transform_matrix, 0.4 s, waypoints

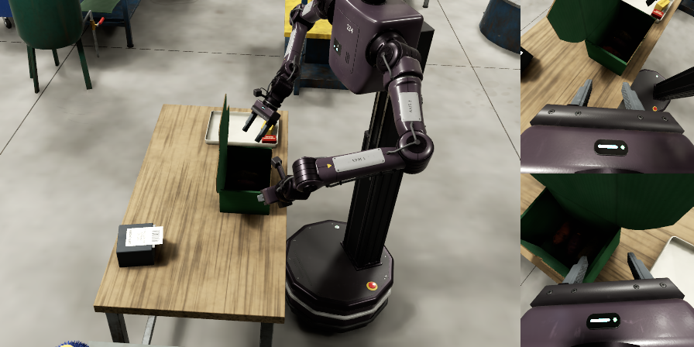R 390 -144 146, 62 22 -76, 29 -96 -4, 74. L 463 275 219, 10 -69 -72, -99 -15 0, 55. Base. Camera 903 1409 1332, -26 -72 -65, -95 31 3
right matrix: 0.732 0.290 0.617 0.390 0.198 -0.956 0.216 -0.144 0.653 -0.036 -0.757 0.146; gripper: 0.074
left matrix: 0.106 -0.989 0.101 0.463 -0.712 -0.147 -0.687 0.275 0.694 0.001 -0.720 0.219; gripper: 0.055
base: 0.000 0.000 0.000

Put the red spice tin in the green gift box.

right matrix: 0.587 0.664 0.463 0.337 0.466 -0.745 0.478 -0.215 0.662 -0.065 -0.747 0.126
left matrix: 0.105 -0.989 0.102 0.463 -0.713 -0.146 -0.686 0.274 0.693 0.000 -0.721 0.219
